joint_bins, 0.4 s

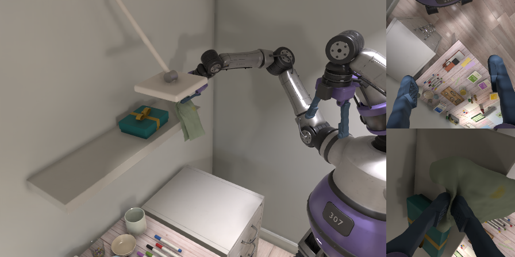R joints -2 135 6 84 -71 70 150, 485 -589 1269, 43 -41 -80, -41 71 -58, 3. L joints 155 -2 -100 56 -27 115 -112, 307 -29 1392, 0 0 -100, 0 100 0, 100. Torso joints 216. Camera 931 444 1816, -37 -77 -52, -90 44 -2

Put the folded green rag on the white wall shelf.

111 118 126 114 104 104 125 5 128 128 128 128 128 128 128 255 128
